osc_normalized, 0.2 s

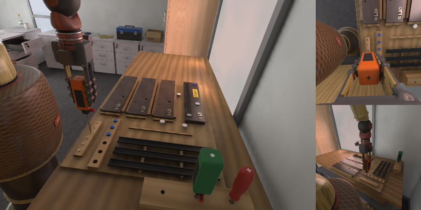R 353 -109 185, 1 -1 -100, 96 -28 1, 41. Base. Camera 494 -615 487, 18 81 -55, 98 -17 6

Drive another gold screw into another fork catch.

[-0.001, 0.001, -0.014, 0.000, 0.000, 0.000, 0.69, 0.000, 0.000, 0.000]
